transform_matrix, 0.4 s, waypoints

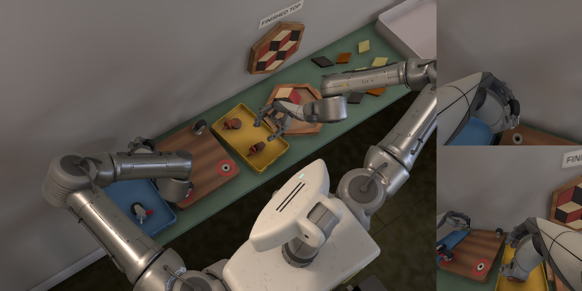R 471 -273 162, -1 68 -74, 100 5 3, 45, tips 13 20 135, 25 81 136, 7 82 136, -11 43 71. L 630 62 117, 59 -36 -72, -74 -61 -30, 30, tips 15 -27 134, 27 -74 136, 6 -72 135, -11 -46 60. Camera -68 336 1446, 38 -31 -87, -54 -84 6
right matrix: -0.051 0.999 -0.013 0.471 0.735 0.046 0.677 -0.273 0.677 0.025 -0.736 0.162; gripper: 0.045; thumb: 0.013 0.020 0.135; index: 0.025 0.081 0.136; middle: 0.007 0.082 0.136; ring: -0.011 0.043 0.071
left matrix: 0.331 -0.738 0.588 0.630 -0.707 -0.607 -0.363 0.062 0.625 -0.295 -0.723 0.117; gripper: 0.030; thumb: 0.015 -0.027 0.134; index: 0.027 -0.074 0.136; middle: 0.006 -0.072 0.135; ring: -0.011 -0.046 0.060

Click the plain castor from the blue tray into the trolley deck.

right matrix: -0.051 0.999 -0.014 0.471 0.735 0.047 0.677 -0.273 0.677 0.025 -0.736 0.162; thumb: 0.014 0.020 0.135; middle: 0.007 0.081 0.136; ring: -0.011 0.044 0.071
left matrix: 0.341 -0.636 0.692 0.633 -0.472 -0.753 -0.459 0.056 0.813 -0.170 -0.557 0.110; gripper: 0.016; thumb: 0.019 -0.066 0.118; index: 0.022 -0.050 0.127; middle: 0.006 -0.054 0.127
